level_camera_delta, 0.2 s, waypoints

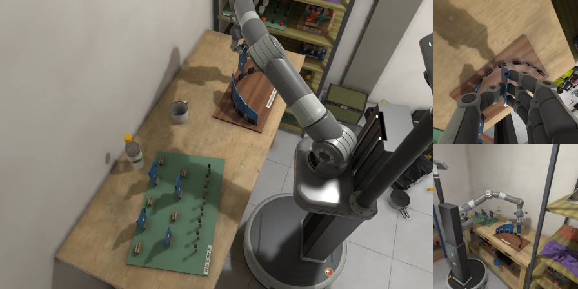R 128 1112 1289, 10 99 9, 88 -13 45, 0, tips 0 -11 176, 30 11 178, 0 9 179, -30 9 178. Base. Camera 1338, 0 83 55, 100 0 0

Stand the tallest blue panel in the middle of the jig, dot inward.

R500499499501482500500t500517492i500492497m500488495r500492497 B500500500
